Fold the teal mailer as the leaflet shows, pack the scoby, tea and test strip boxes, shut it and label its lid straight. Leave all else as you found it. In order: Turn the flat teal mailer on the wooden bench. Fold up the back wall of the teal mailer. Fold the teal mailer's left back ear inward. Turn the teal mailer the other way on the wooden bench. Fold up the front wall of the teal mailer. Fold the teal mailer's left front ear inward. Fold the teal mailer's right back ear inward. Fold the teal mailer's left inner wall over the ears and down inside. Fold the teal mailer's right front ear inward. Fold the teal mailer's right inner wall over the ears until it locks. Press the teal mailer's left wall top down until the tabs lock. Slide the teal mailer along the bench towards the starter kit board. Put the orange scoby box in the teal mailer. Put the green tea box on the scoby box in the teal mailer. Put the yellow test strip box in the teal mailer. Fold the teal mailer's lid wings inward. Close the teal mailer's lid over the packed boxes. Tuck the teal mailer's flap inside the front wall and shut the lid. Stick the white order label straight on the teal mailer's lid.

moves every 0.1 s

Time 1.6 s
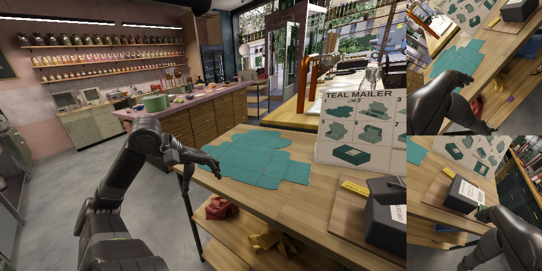C523 R574578275500600500586500552096t515488623i521606624m504606625r487607622l472604602e598532197 L488576341500600500414500449096t515512623i521394624m504394625r487393622l472396602e412582328 E560518

R500499499 L500499499
R500500499
hold
Re499497500 L500500499e496497495
R500500499e498494499 Le493494492
Re497491499 Le492492490
Re497492499 Le492492490
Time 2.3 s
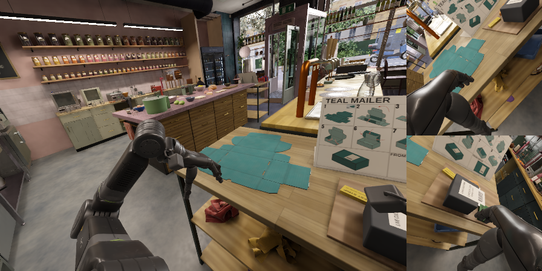C523 R576582276500600499586500551096t515488623i521606624m504606625r487607622l472604602e600534197 L490580342500600500414500449096t515512623i521394624m504394625r487393622l472396602e412584327 E560518

Re497490498 Le491490489
Re496489498 Le490488488
Re496488499 Le489487487
Re496488499 Le490487487
Re496489499 Le490486487
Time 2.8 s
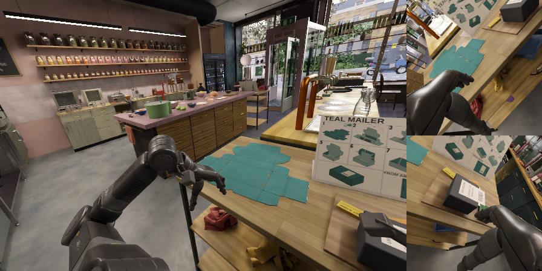C521 R582593279500600499586500551096t515488623i521606624m504606625r487607622l472604602e604539199 L496591346500600500414500449096t515512623i521394624m504394625r487393622l472396602e413589325 E560518

Re496488499 Le490485487
Re496488500 Le491485487
Re496487500 Le491484488
Re496488500 Le492484489
Re497489501 Le493485489
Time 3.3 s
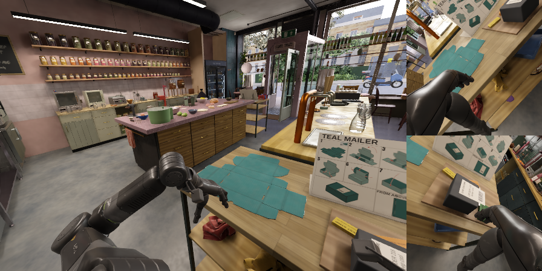C520 R587605282500600499586500551096t515488623i521606624m504606625r487607622l472604602e607545202 L502603349500600500414500449096t515512623i521394624m504394625r487393622l472396602e415593323 E560518

R501499499e497489501 L501498499e493484489
Re496488501 Le493482489
R500499499e497489501 Le494484491
Re498492502 Le495488493
Re498494501 Le497492495
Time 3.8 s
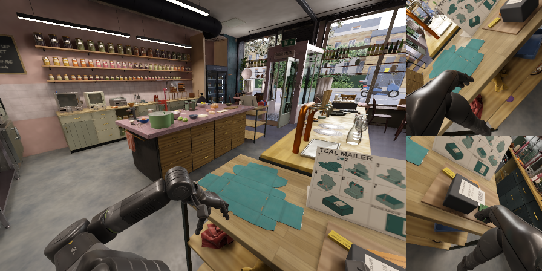C519 R591616284500600500586500551096t515488623i521606624m504606625r487607622l472604602e610551205 L506614351500600500414500449096t515512623i521394624m504394625r487393622l472396602e416597321 E560518

hold
R501498499e499497501 L501498499e499497497
hold
hold
hold
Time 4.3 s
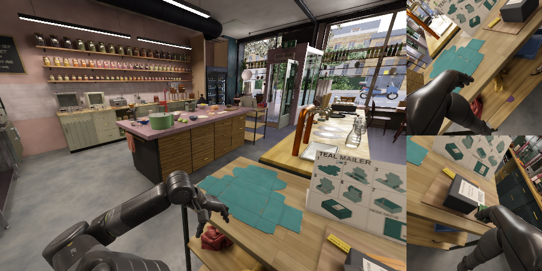C519 R592619285500600499586500551096t515488623i521606624m504606625r487607622l472604602e610553205 L506617352500600500414500449096t515512623i521394624m504394625r487393622l472396602e416598320 E560518

hold
hold
B500502501
B499508502
B499515505
B499522507
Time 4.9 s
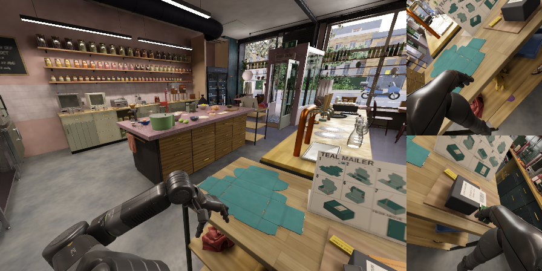C518 R592619285500600500586500551096t515488623i521606624m504606625r487607622l472604602e609552206 L506616352500600500414500449096t515512623i521394624m504394625r487393622l472396602e415598321 E560518

B498529510
L499500502 B497535511
B497541513
B497546515
B496551517
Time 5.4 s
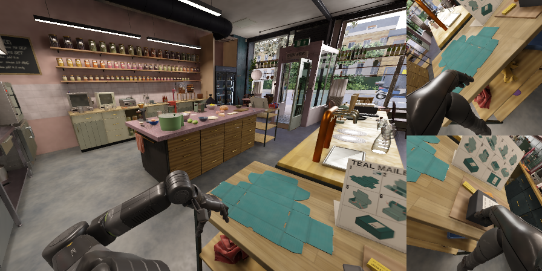C519 R592618285500600500586500551096t515488623i521606624m504606625r487607622l472604602e610552206 L506617352500600500414500449096t515512623i521394624m504394625r487393622l472396602e415598321 E560518

B495554518
B495558519
B495559519
B495561520
B495562521
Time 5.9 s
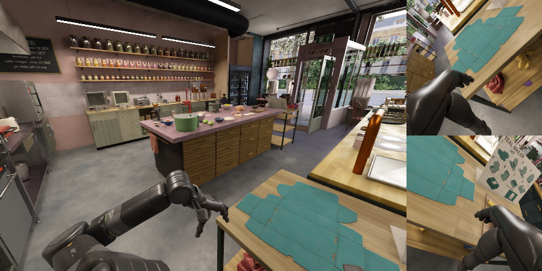C519 R592618285500600499586500551096t515488623i521606624m504606625r487607622l472604602e610552205 L506617352500600500414500449096t515512623i521394624m504394625r487393622l472396602e416598320 E560518

B495562520
B495562520
B495560519
B496557519
B496553518
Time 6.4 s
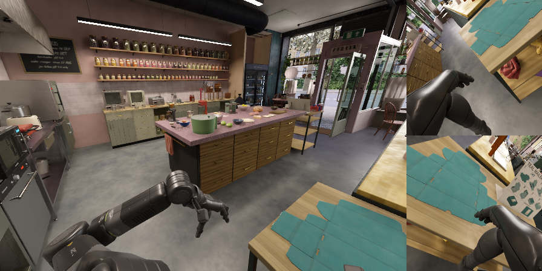C519 R592618284500600499586500551096t515488623i521606624m504606625r487607622l472604602e610552204 L506617351500600500414500449096t515512623i521394624m504394625r487393622l472396602e416598320 E560518

B496550517
B496545515
B497540513
B498534511
R501500499 B498527509
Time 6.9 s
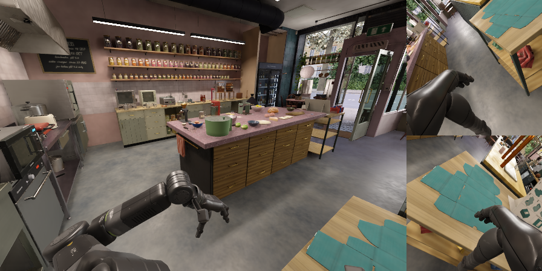C519 R592618284500600499586500551096t515488623i521606624m504606625r487607622l472604602e611552204 L507617351500600500414500449096t515512623i521394624m504394625r487393622l472396602e417597319 E560518

B498521507
B499514504
hold
hold
hold
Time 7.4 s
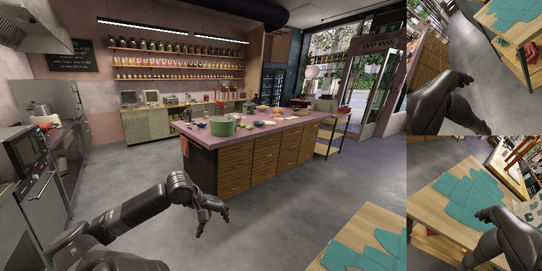C519 R592618284500600499586500551096t515488623i521606624m504606625r487607622l472604602e611552204 L507617351500600500414500449096t515512623i521394624m504394625r487393622l472396602e417597320 E560518

hold
hold
hold
hold
hold
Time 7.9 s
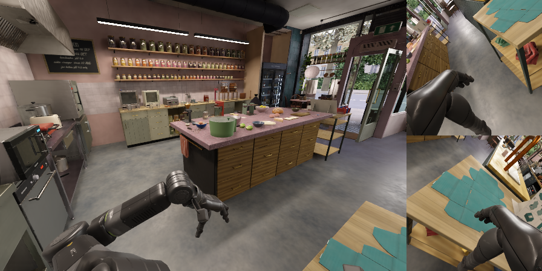C519 R592618285500600499586500551096t515488623i521606624m504606625r487607622l472604602e610552205 L506617352500600500414500449096t515512623i521394624m504394625r487393622l472396602e416598320 E560518

hold
E496502
E479511
E449526
E415544
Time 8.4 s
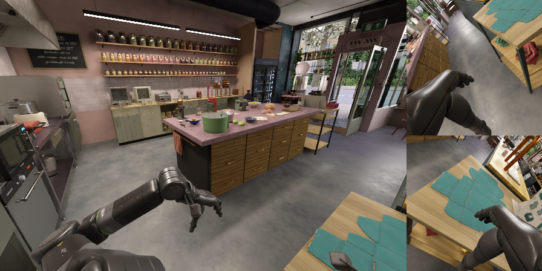C521 R587618292500600500582500557096t515488623i521606624m504606625r487607622l472604602e611551214 L497616352500600500418500443096t515512623i521394624m504394625r487393622l472396602e409597313 E555520

E385559
E365570
E358574
E365570
E386559
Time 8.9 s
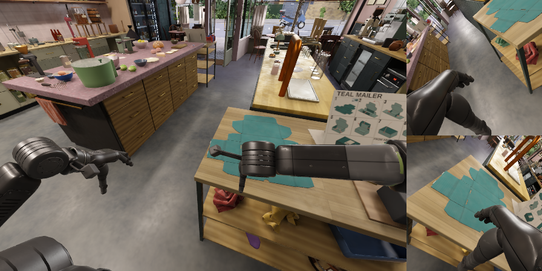C542 R528610334501600500528500596096t515488623i521606624m504606625r487607622l472604602e595544289 L419608324500600500472500404096t515512623i521394624m504394625r487393622l472396602e375589239 E516540

E418542
hold
hold
hold
hold
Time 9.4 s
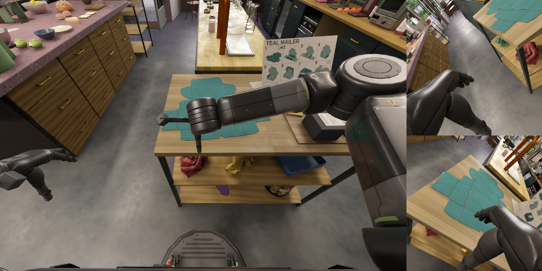C550 R497607339501600500499500600096t515488623i521606624m504606625r487607622l472604602e575541315 L396605299500600500500500400096t515512623i521394624m504394625r487393622l472396602e378586205 E500549

hold
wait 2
Rt502501500i500502499
Rt527518502i501506497m500506499r500502499
Rt554548492i503523487m500519496r499511496l498503498
Rt555575473i505533479m500533488r497525488l495508495
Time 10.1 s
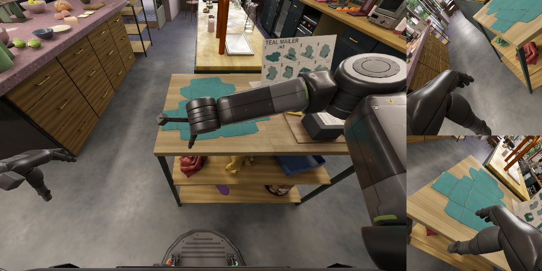C550 R497607339501600500499500600085t560519621i523618619m504621623r487615619l471605602e575541315 L396605299500600500501500400096t515512623i521394624m504394625r487393622l472396602e378586205 E500549

Rt522586456i505532475m500533484r496528484l491514489
Rt487569460i503520481m501521486l491514487
Rt478539476i501507492m501510491r498510491
Rt490512492i500500499m500506494r499505495
Rt494500503i501497503m500487510r500498502
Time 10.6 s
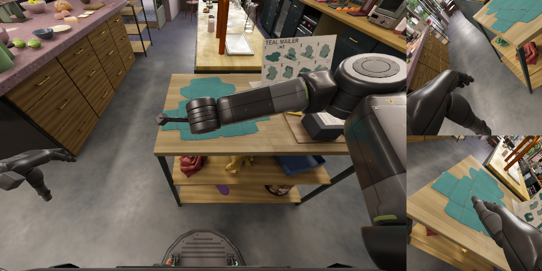C550 R497607339501600500499500600029t561601576i526639603m504650605r483641602l462618591e575541315 L396605299500600500501500400096t515512623i521394624m504394625r487393622l472396602e378586205 E500549

Rt493491512i502486511m500436521r502458520l501486509
Rt485485516i503481513m501398491r506410503l508444511
Rt479483512i502482512m501414447r507407457l515421482
Rt481489506i501488507r504446441l513442453
Rt489493503i500491504m500493471l510479458
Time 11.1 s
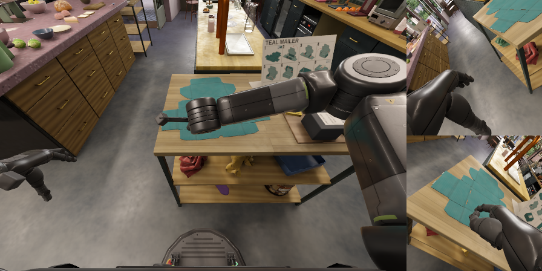C550 R497607339501600500499500600000t535582594i529616619m506539572r490536568l477536566e575541315 L396605299500600500501500400096t515512623i521394624m504394625r487393622l472396602e378586205 E500549

Rt496497500i499493503
Rt498497502m500501494r500501494l501500495
Rt500497500i500498501r500502496l500501496 Lt502499500i500499499
Rr500500498l500500498 Lt527482502i501494497m500494499r500498500
Rr500501499l500500499 Lt554452492i503477488m500480496r499489496l498497498
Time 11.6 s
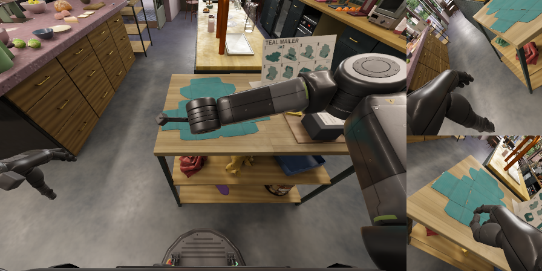C550 R497607339501600500499500600000t533578594i529610621m505540564r490537559l478537555e575541315 L396605299500600500501500400096t533502625i522390622m504389625r487391621l472395602e378586205 E500549

Rr500500499l500500499 Lt555425473i504470481m500467488r497476488l495493495
Lt522414456i504475480m500468484r496474484l491486489
Lt487431460m500480486r496476481l491485486
Lt478461476m500490491
Lt490488492i501498498m501494495r499493493
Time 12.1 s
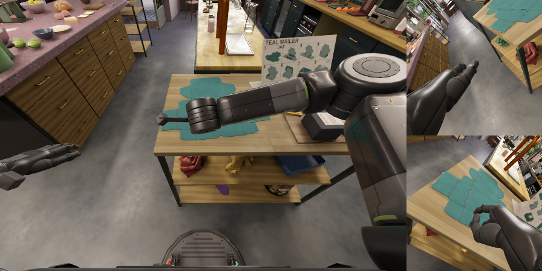C550 R497607339501600500499500600000t533578594i529610621m505540564r490537558l478537554e575541315 L396605299500600500501500400029t561399576i526360600m504351606r482357599l462382591e378586205 E500549

Lt494500503i501504505m500513509r500503504l498498497
Lt493509512i502514513m501570519r502537522l501514510
Lt485515516i502520516m501604485r506588510l508556512
Lt478517512i502521514m501584449r507597463l515578481
Lt481513507i501513507m501535444r505559438l513559451
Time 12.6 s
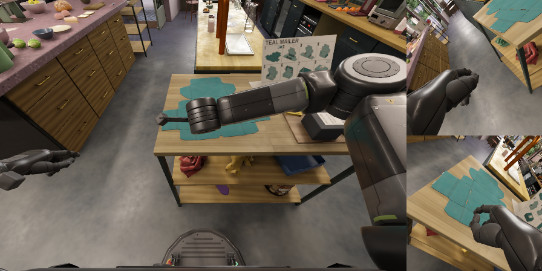C550 R497607339501600500499500600000t533578594i529610621m505540564r490537558l478537554e575541315 L396605299500600500501500400000t539416593i529383618m505459582r489460589l472457589e378586205 E500549

Li500510505
Lt495503501m500500491l503501481
Lt500502501m500500497l501499495
Lt500502501l500499496
R500501498499500501500 Lt500502500l500500498
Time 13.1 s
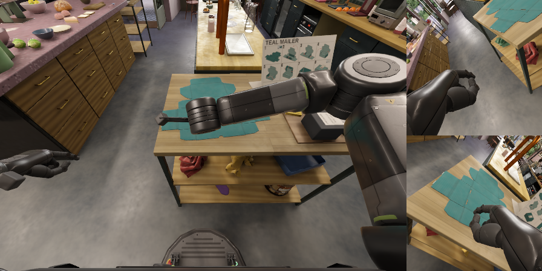C550 R497607339500600500499500600000t533578594i529610621m505540564r490537558l478537554e575541315 L396605299500600500501500400000t533421595i529390622m506460564r491462559l478463555e378586205 E500549

R498503495496501503500 Ll500499499
R495505491492501506500
R492507487489502509500
R489508481486502511500
R486507477483503514500e508513499
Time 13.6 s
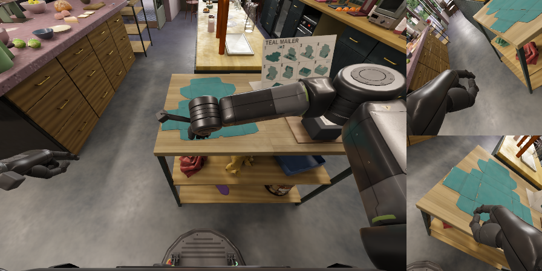C550 R492610332487598483501517599000t533578594i529610621m505540564r490537558l478537554e577545315 L396605299500600500501500400000t532422595i529390622m506460564r491462559l478462555e378586205 E500549

R483505473479504517500e510515498
R480502470475506520500e512519497
R478497468473508523500e513524496
R476490468470510525500e515527495
R476481471468511527500e516529493
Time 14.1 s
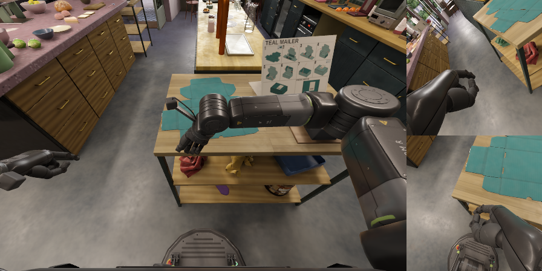C550 R480608315451570449498558581000t533578594i529610621m505540564r490537558l478537554e583555313 L396605299500600500501500400000t532422595i529390622m506460564r491462559l478462555e378586205 E500549

R476471476465513530500e517530491
R478462484463516531500e519531488
R483454494461519533500e519532486
R490447506460522534500e520532483
R500444521458524534500e522533480
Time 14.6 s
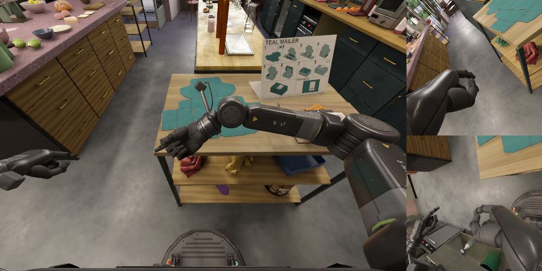C550 R469584311414496448475590535000t533578594i529610621m505540564r490537558l478537554e592570307 L396605299500600500501500400000t532422595i529390622m506460564r491462559l478462555e378586205 E500549

R511444536456526534500e521533477
R524449551455528534500e522532474
R538458562454530534500e522531472
R552470571453531533500e522529470
R566485576452532531500e522527468
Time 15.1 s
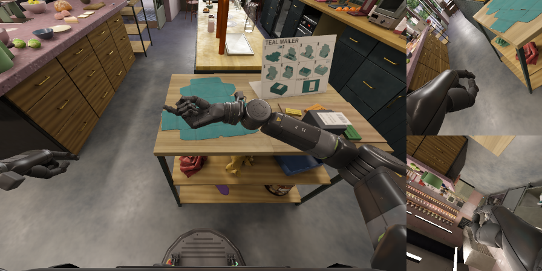C550 R485561342428434522432572491000t533578594i529610621m505540564r490537558l478537554e603584295 L396605299500600500501500400000t532422595i529390622m506460564r491462559l478462555e378586205 E500549

R578501577452533530500e522523466
R586517571453533529500
R592531564453533528500
R594543552453531527500
R592551540454530527500e515510469
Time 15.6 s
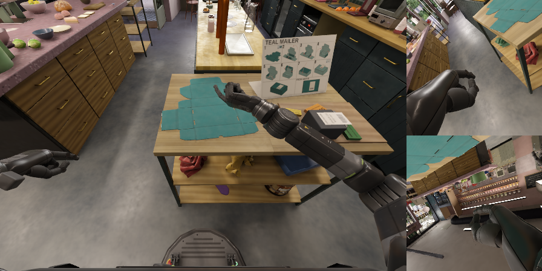C550 R530574376488465593403525497000t533578594i529610621m505540564r490537558l478537554e613592279 L396605299500600500501500400000t532422595i529390622m506460564r491462559l478462555e377586205 E500549

R585552528455528528500e511510474
R572548518457525530500e506509481
R560542511459523533500e504505488
R548537503462522533500e501504492
R538534496464520533500e501504493
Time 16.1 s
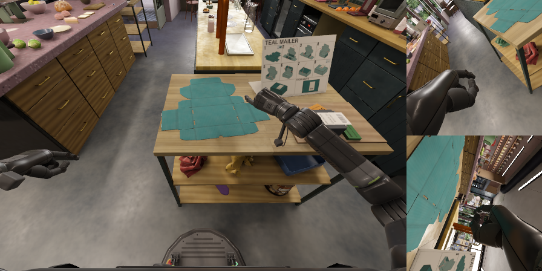C550 R563599383526539588408483535000t533578594i529610621m505540564r490537558l478537554e617595270 L396605299500600500501500400000t532422595i529390622m506460564r491462559l478462555e377586205 E500549

R529530490466517532500e500504495
R521525487468515530500e499504496
R513520484470514529500e498504498
R506515483473512527500e498503499
R503511483476510525500e498503499
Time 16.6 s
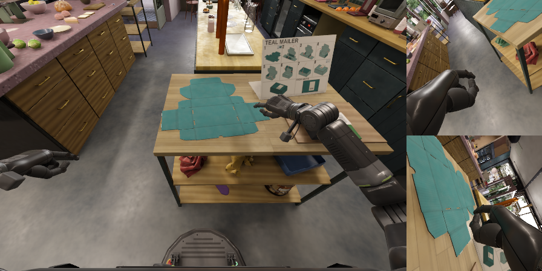C550 R570612374510586549433469568000t533578594i529610621m505540564r490537558l478537554e617597268 L396605299500600500501500400000t532422595i529390622m506460564r491462559l478462555e377586205 E500549

R500507484479508522500e498503499
R498504484481506519500e498503500
R498502486484504516500e499502500
R498500488486503513500e500501500
R498499490489503510500
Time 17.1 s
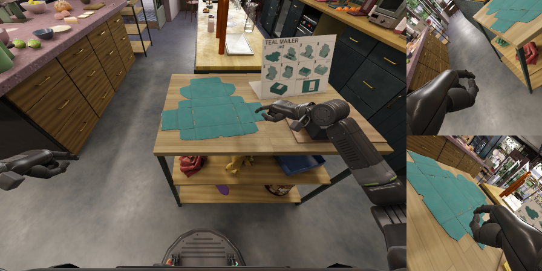C550 R568614365487597523448474581000t533578594i529610621m505540564r490537558l478537554e616598268 L396605299500600500501500400000t532422595i529390622m506460564r491462559l478462555e377586205 E500549

R498499493492502507500
R500499496496501504500
R500500499498500502500
R500500500
hold
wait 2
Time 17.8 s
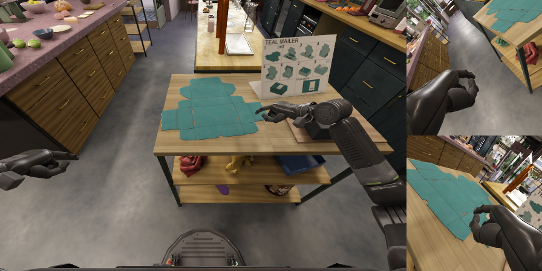C550 R568613363482597517450476583000t533578594i529610621m505540564r490537558l478537554e616598268 L396605299500600500501500400000t532422595i529390622m506460564r491462559l478462555e377586205 E500549

hold
R501499501
hold
R501500501
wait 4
L499500502
L497501503
L495502506501499499500e503507503
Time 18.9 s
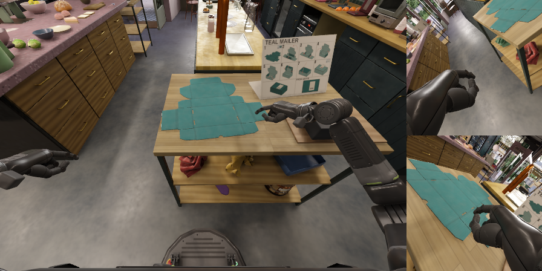C550 R568614363482597517450476583000t533578594i529610621m505540564r490537558l478537554e616598268 L395605300500600500501500400000t532422595i529390622m506460564r491462559l478462555e377586205 E500549

L493504508e504512505
L491505511502499498500e505515508
L490507514502499498500e505516510
L489509517503499497500e507518512
L489511519502500497500e508520515
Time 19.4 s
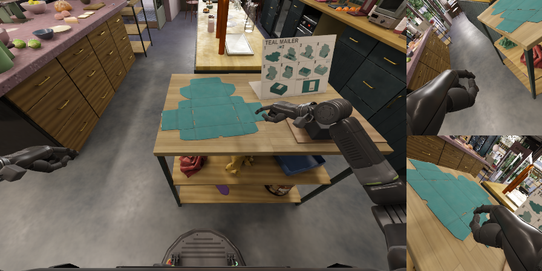C550 R568614364482597517450476583000t533578594i529610621m505540564r490537558l478537554e616598268 L390609306504600504502503400000t532422595i529390622m506460564r491462559l478462555e379593209 E500549

L489513522502500497500e509523519
L491515526503501497500e510523523
L493517529503502497500e511524527
L497518533503503497500e512523531
L500518536502504498500e513522536
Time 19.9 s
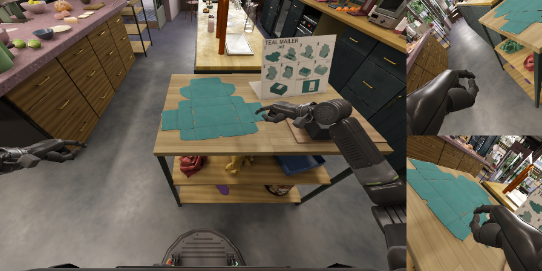C550 R568614363482597517450476583000t533578594i529610621m505540564r490537558l478537554e616598267 L387617320510599507500507400000t532422595i529390622m506460564r491462559l478462555e384604222 E500549

L505518540502506498500e514520540
L510517544502507499500e515518544
L515515547503509499500e515515546
L519512549503510501500e516511548
L524508551503511502500e517506551
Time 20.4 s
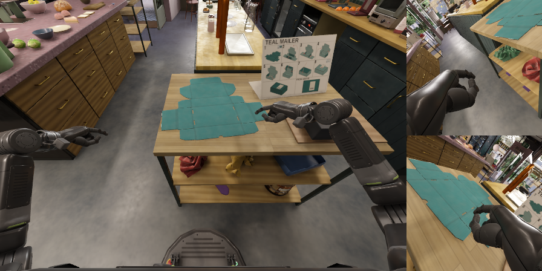C550 R568614363482597517450476583000t533578594i529610621m505540564r490537558l478537554e616598267 L393625342512599508485510402000t532422595i529390622m506460564r491462559l478462555e391612243 E500549

L529503553502512503500e518501552
L540502555503513501500
L559501558504513497500e523495553
L575500557504512493500e526493551
L584496554503512492500e528490550
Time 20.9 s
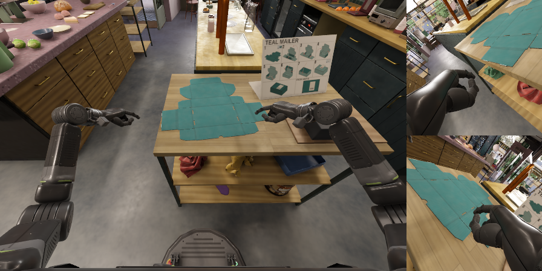C550 R568614363482597517450476583000t533578594i529610621m505540564r490537558l478537554e616598267 L420626370518598509465515408000t532422595i529390622m506460564r491462559l478462555e401611270 E500549

L584493548503512493500e528486547
L581489542504511495500e527483543
R500498499 L574486535504509498500e525481538
L567485529504508499500e524479534
L558485524504507500500e521479530
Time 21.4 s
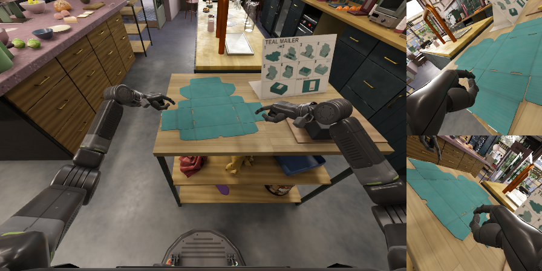C550 R568614363482597517450476583000t533578594i529610621m505540564r490537558l478537554e616598267 L456621389524597510450521416000t532422595i529390622m506460564r491462559l478462555e414601291 E500549

L550485520504506501500e520479526
L541486516504505502500e517481521
L534487513503504502500e515482518
L527489510503503502500e512484514
L519491507503502501500e509488510
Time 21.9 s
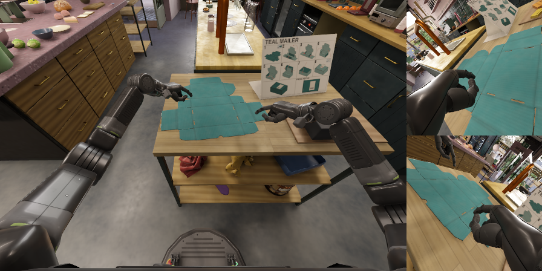C550 R568614363482597517450476583000t533578594i529610621m505540564r490537558l478537554e616598267 L474615397521597514442523422000t532422595i529390622m506460564r491462559l478462555e422592301 E500549

L513492505502502501500e507491507
L507496502e504495505
Le502498502
hold
hold
hold
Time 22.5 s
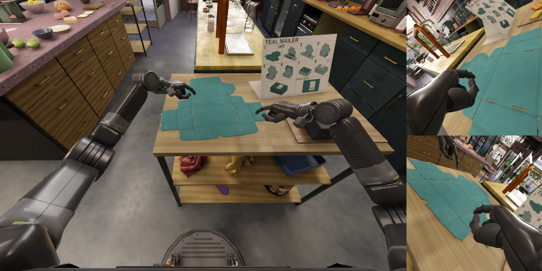C550 R568614363482597517450476583000t533578594i529610621m505540564r490537558l478537554e616597267 L477614399520597515441524423000t532422595i529390622m506460564r491462559l478462555e424589303 E500549

hold
hold
hold
L498498498
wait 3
R500509499 L500509499
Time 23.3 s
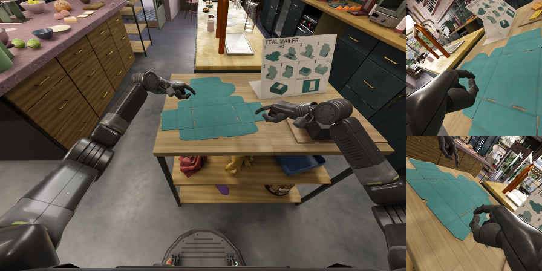C550 R568614363482597517450476583000t533578594i529610621m505540564r490537558l478537554e616597267 L477614398520597515441524423000t532422595i529390622m506460564r491462559l478462555e423589303 E500549

R500520499 L500520499501500500500
R501532499 L501532499
R501536500 L501536500
R501534499 L501534499
R500527499 L500527499
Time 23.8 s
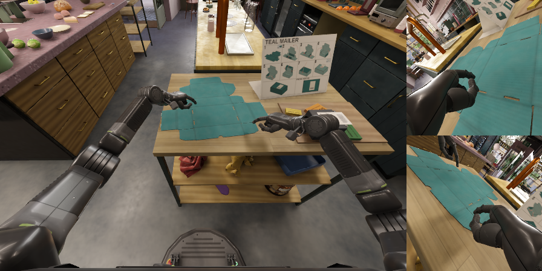C550 R569630363481597517450476583000t533578594i529610621m505540564r490537558l478537554e614602263 L478629398520597515441524423000t532422595i529390622m506460564r491462559l478462555e426594301 E500549

R500520499 L500520499
R500515499 L500515499
R500513499 L500513499
R499512499 L499512499
R498508499 L499508499
